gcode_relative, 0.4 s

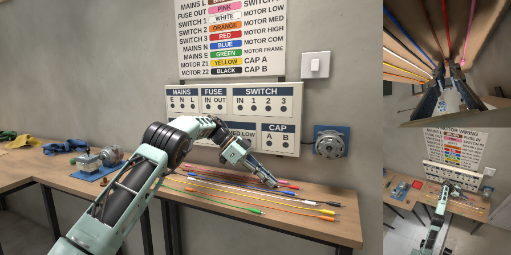R 701 -180 25, 5 -77 -64, 100 5 2, 11. Base. Camera -86 -352 412, 83 50 -23, 50 -86 -6

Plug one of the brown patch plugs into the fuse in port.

G91 G1 X-2.2 Y0.8 Z8.4 A0.0 B0.0 C0.0 S0.0
